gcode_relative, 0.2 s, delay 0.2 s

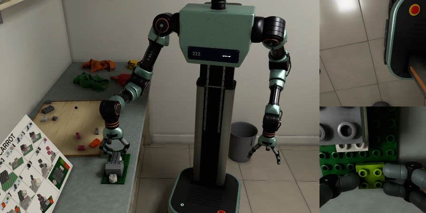R 457 -365 820, 0 1 -100, 24 -97 0, 25, tips 0 -23 130, 12 19 131, -12 19 131. L 66 300 639, 0 0 -100, 0 -100 0, 126, tips 0 75 145, 12 -74 147, -12 -74 147. Base. Camera 1461 169 1681, -83 -26 -49, -29 96 -2

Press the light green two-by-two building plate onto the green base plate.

T1 G91 G1 X-0.3 Y0.7 Z0.6 A0.0 B0.0 C0.0 S10.0
